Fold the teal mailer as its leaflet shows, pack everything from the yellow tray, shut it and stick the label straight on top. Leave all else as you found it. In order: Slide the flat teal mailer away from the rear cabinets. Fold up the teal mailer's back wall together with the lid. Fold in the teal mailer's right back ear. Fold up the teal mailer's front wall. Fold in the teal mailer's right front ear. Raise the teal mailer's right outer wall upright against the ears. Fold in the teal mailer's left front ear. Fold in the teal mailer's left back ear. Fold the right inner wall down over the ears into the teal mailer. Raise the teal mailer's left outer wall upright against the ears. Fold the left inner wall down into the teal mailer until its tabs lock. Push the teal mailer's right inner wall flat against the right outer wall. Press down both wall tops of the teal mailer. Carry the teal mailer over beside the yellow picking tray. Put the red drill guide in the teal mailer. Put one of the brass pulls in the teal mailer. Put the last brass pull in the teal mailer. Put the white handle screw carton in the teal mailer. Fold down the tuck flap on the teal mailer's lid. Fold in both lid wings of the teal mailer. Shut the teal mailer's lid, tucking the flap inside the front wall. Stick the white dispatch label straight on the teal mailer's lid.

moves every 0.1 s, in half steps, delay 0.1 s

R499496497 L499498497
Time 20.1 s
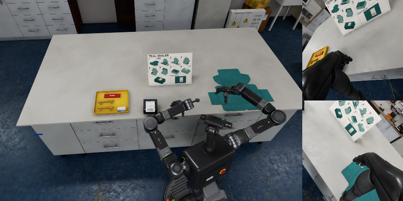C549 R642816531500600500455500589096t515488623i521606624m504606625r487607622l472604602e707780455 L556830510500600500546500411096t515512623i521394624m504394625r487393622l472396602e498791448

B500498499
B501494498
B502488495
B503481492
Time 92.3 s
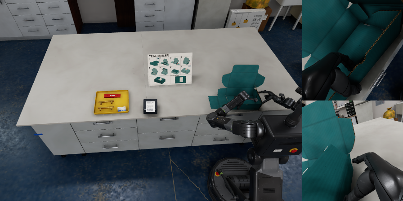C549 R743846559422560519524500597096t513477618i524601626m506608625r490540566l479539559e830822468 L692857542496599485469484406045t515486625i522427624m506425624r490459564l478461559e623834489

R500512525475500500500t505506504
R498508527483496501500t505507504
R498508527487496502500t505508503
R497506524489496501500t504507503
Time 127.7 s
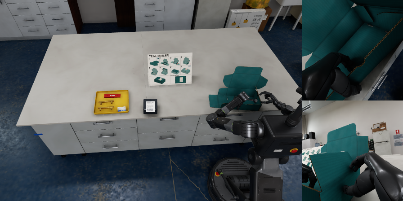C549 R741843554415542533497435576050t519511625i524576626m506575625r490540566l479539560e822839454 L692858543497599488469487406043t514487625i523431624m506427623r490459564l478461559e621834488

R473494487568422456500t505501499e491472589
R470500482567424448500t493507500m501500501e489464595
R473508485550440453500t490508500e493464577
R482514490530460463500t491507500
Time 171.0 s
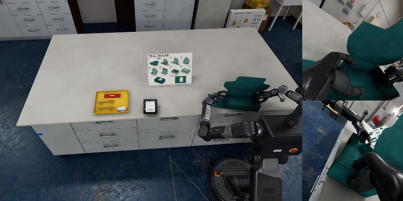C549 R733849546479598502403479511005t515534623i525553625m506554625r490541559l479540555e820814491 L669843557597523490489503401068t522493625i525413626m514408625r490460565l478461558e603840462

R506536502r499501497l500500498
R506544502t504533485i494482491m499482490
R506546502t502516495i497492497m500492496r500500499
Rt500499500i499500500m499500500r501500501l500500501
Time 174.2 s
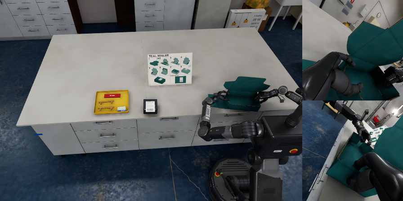C549 R733850546479598505403479511006t515533624i522553625m507554624r490545558l479540553e820814490 L669843557597523490489503401056t522485624i524418625m514410625r490459563l479460557e604840463

R505514497t500499500i500501500m501500500r500500501l500500501 Lr500500501l500501501
R505502497m501501500 Lr500500501
R504494499t500498500i500501500m500501500 Lm492505500
R504492499t500498500i499501500m500502500 Li500497500
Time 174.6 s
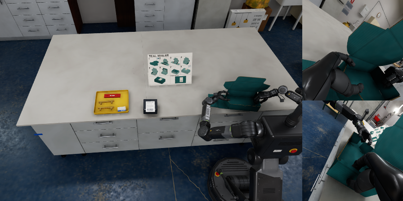C549 R733850546480598502403480511010t515531624i523556626m508556625r490545558l478540554e820814491 L669843557597523490489503401057t522487624i524418625m514410625r490460564l479461558e604840463

Rt500496500i499503499m500503499r500500499
Rt500491500i500515499m500512499r500498503l500500502
Rt500493500i501516498m500514499
Rt500497501i501511500m499510501r500496504
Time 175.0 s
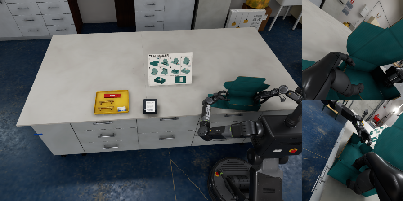C549 R733848545480598502403480512019t515527624i522561625m508561624r490545559l478540554e820813490 L669843557597523490489503401058t522487624i524418625m514411625r490460565l479461558e604840462

Rt500501500i501501500m499503501r500499503l500500502
Rm499499501
R499504504r500500502
Rl501500502
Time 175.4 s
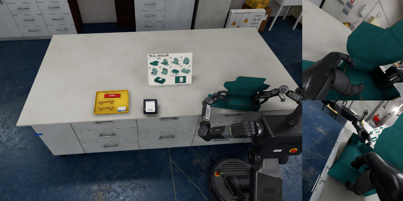C549 R734848545480598502403480512031t515524624i523570625m507570625r490542563l478540557e821813490 L669843557597524490489503401058t522487624i524418625m514411625r490460565l479461558e604840462

R499504504
Rr500499501
Rr500499501l500499501
Rr500499502
R499490504499500496500t500495500i500505500m500505500r500499502 Lt493504500m494504500
R494458506497504482500t500493500i500507500m500507500r500499502 Lt493505500i500497500r500500501l500500501
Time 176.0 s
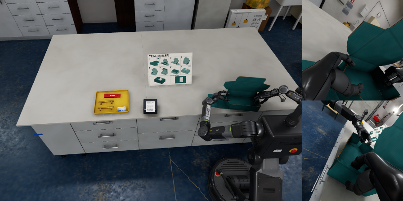C549 R734849546480598502403479512030t515525624i523570625m507570625r490541565l478539559e820813490 L669843557597524490489503401058t522487624i524418625m514411625r490460565l479461558e604840462

R484430512496510472500t500496500i500504500m500504500l501500500 Lt493506500i500496500m494503500
R462434520496520474500t500493500i500506500m500506500r500500499 Lt493507500i499495500m494502501r500500501
R447460523495526482500t500489500i500510500m500510500 Lt492507500m493502501
R445482523497528491500t500488500i500512500m500511500 Lt490508499m492503501
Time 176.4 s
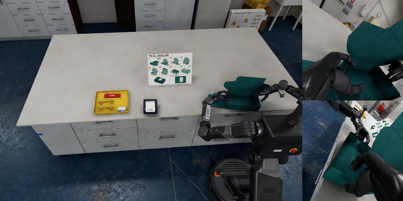C549 R731838547494600501402494518042t515519624i524576625m507576625r490540567l479539560e817806497 L669843557597524490489502401060t522488625i524417625m514410625r490460565l478461559e604840462

R447490521498528493500m500508500 Lt489508499m491504501
R450500520499526496500t500496500e437552520 Lt487508499m490505501
R449528522499522497500e417604505 Lt486507499m489506500
R450562520498518499500e407628488 Lt486507498i500497500m489506500
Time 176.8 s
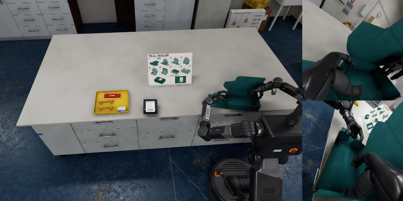C549 R721836551500600500407500536065t515507624i524587625m507587625r490540566l479539559e807806504 L669843557597523490489502401064t521492625i524416625m513410625r490460566l478461559e604840462

R459568517500512500500e428594482 Lt486506498m489506500
R472556510500506500500e457556484 L506532494t486505498m489506500
R487564507 L506504494t486504498m489506500
R497582503 L502472494t491501499i500502500m491505500
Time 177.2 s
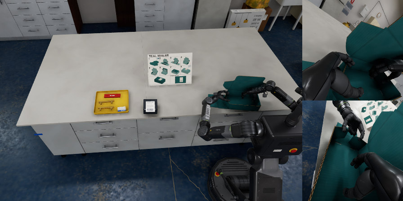C549 R712847554500600499411500545066t515506624i524588625m507587625r490540566l479539559e793825502 L669843557597523490489503401068t517495624i524413625m510412625r490460566l478461559e604840463

R502580501 L470458495493502502500t500493500i500508500m497509500
R503556499 L432456496497504503500t507488501i500512500m501512500
R503532497 L426468489508510509500t506487501i500512500m503511500
R504534495m499502501 L452486487519518514500t503488500i500505500m502504500
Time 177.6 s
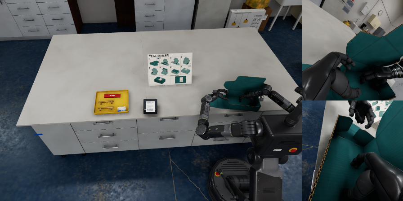C549 R711858555499600500411499545066t515505624i524588625m507586625r490540566l479539559e792830499 L664836557596525488488500401056t512491624i524420625m505420625r490460566l478461559e599835462

R505534497 L474496488526524519500t501491500i500505500m501505500
R505534497498500499500t501502501m500503502 L480498490527526521500t501493499i499505499m500504499
Ri501500501m500504502 L480498490525526520500t500501500i500502500m500501500
Rt501503501 L480498490525526520500t500501500i500501500m500501500e492480518
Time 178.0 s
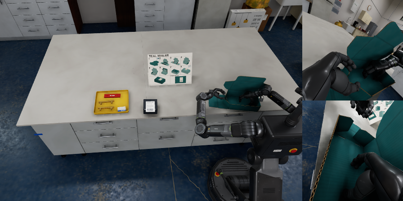C549 R711858555500600500411499545066t514504624i523587625m506585624r490540566l479539559e792830499 L655835553590538480473512404035t515478624i524428625m506428625r490460566l478461559e597833464

Rt501504501m500506502 L480498490525526520500t501490498i500505499m500504499r500500499l501499499
Ri501501500m500506501 L478496489527526521500t500500501i500499500m500501500r500500501l501500500
Rm500507501 L480496490527526521500t500496500i500501500m500502500r500499500
Rt502505500i501501500 L480496490527526521500t499504501i500497501m500498501r500500501
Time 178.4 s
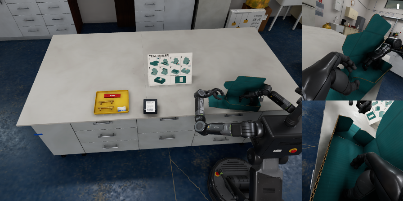C549 R711858555499600501411499545066t514505624i523587626m506585625r490540566l479539559e792830499 L651835550580554473455524414027t516473623i524432625m506431624r490460565l479461559e596829468

Ri501501500m500508501 L480496490525526520500t500502500
Rm499508501 L480496490525526520500
Rm499508501 L480496490527526521500
Rt502505501m499508501 L483496488528526519500
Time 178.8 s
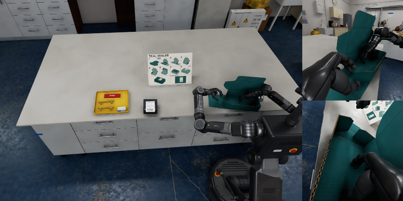C549 R711858555500600501411499545066t515505624i524587625m507586625r490540566l479539559e792830499 L646834547566570472437531429033t515477624i524429626m506429625r490460566l479461559e595826471

Rm499508502 L488506486529524515500
Rt502506501i500501500 L493516483531522508500
Rm500507502 L498526480534522504500
L498528479535522503500
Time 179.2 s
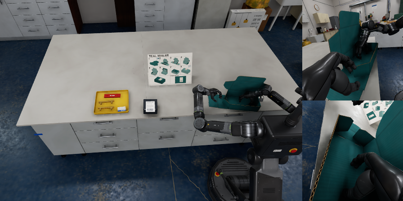C549 R711858555500600500411500545067t515505624i524587625m506587625r490540566l479539559e792830499 L642836544554581477423536447034t515478624i524429626m506429625r490460566l479461559e594824471

L498528479535522503500
L498528480534522500500
Rt502507500 L500528481535522501500
Rt502507501 L502530482535522501500
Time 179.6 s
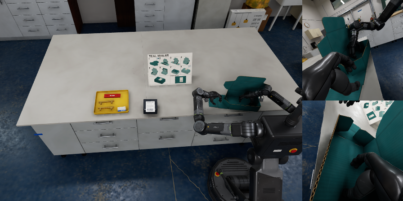C549 R711858555500600501411500545067t515505624i524587625m506587625r490540566l479539559e792830499 L641841540551586490417546469034t515478624i524429626m506429625r490460566l479461559e594828467

Rm500508502 L509536492529520501500
L519544506521518500500
Ri500499500 L531550527510512501500
R505536497t501504500m500501501 L541550544504508501500
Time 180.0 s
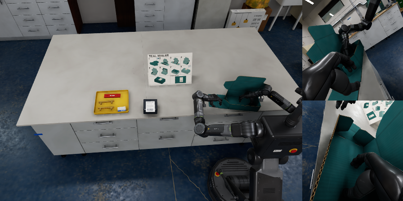C549 R711858555500600501411500545067t515506625i524588625m506588625r490540566l479539559e792830499 L643848538550587501414550491034t515478624i524429626m506429625r490460566l479461559e596831465

Rt501508500i500496500m500497500r500501498l500500499 L551534558
Rt501512499i499494500m500494499r500500497l500500497 L558514562
Rt501513500m500495500r500500497l501500497 L570498551e537498549
Rt501511500i500496500m500497500r500500497 L581496536e535502536
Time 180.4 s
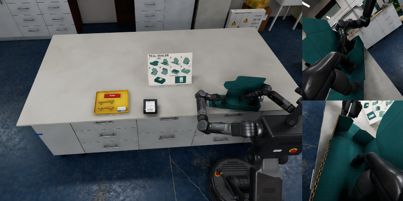C549 R711858555500600501411500545067t515504624i524586625m506586625r490540564l479539558e792830499 L652855547550587501413550495034t515477624i524429626m506429625r490460566l479461559e605834474

Rt501509500i500497500r500500497l501501498 L588496513e528510517
Rt501507500i500498500m500501500r500500497l500500498 L586496493500500500500
Rt500506501m500502501r500501498l500501498 L571498480m500499500
Rt500505501i500499501 L549500478
